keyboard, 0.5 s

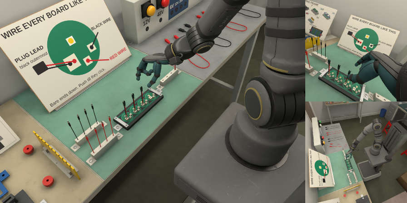R -46 513 566, -37 87 -31, -77 -10 63, 18, tips 13 21 105, 11 68 106, 5 36 62. Base. Camera 635, -3 73 68, 100 4 0

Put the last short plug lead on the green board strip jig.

> d14 w23 i5 q30 j2 x5 index 0 -4 -1
